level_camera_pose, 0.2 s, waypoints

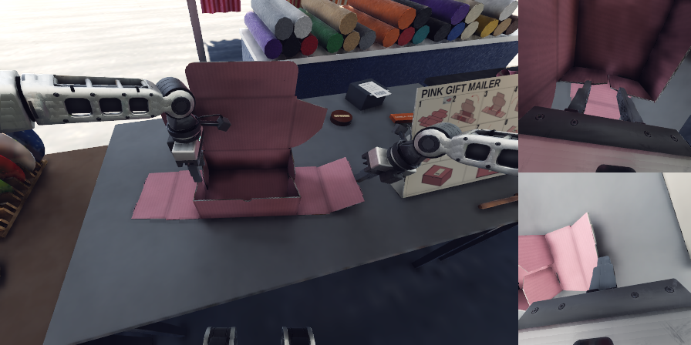R 285 461 368, -31 91 27, 95 31 4, 0. L -161 419 362, 0 100 0, 6 0 -100, 46. Base. Head 0 50. Camera 517, 0 77 64, 100 0 0
R571615342469591527595531504000 L460605340500600500506500400046 B500500500 E500500

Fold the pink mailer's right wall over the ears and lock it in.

R566613343449585514586551503000 L460608339499600497505497400047
